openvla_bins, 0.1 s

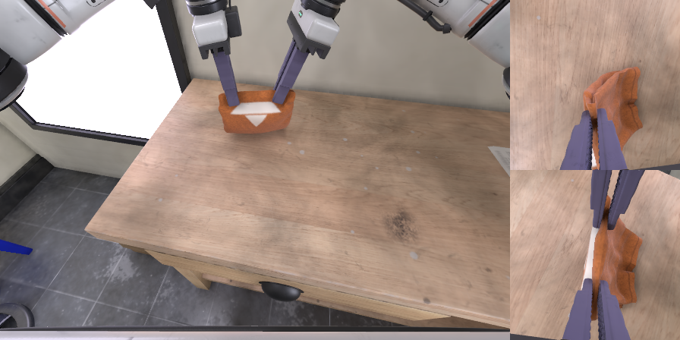R 52 -167 477, -31 60 74, -8 -79 61, 9. L -49 -160 472, 15 59 79, -9 -79 61, 8. Base. Head 0 52. Camera 588, 0 -62 -79

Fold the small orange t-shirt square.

129 124 124 127 126 127 13 128 123 123 128 126 125 14 128 128 128 128 128
